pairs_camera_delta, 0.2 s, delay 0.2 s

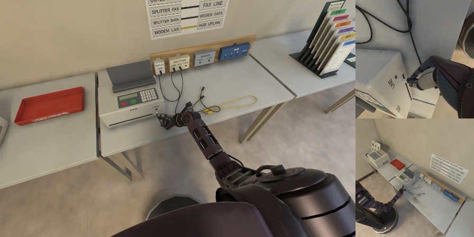R -93 -11 733, -89 -35 27, 0 61 79, 0, tips 9 31 105, 13 48 107, 5 38 53, -8 36 47, -18 35 43. Base. Head -19 55. Camera 655, 0 -57 -82

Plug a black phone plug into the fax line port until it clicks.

position x=+0 y=-2 z=+1 rotation rx=-3.1 ry=-0.2 rz=+0.7 thumb thumb_x=+4 thumb_y=+12 thumb_z=-3 index index_x=+2 index_y=-12 index_z=-4 middle middle_x=+0 middle_y=+0 middle_z=+0 ring ring_x=+0 ring_y=+0 ring_z=+0 little little_x=+0 little_y=+0 little_z=+0 | base forward=+0 left=+0 turn_left=+0.0
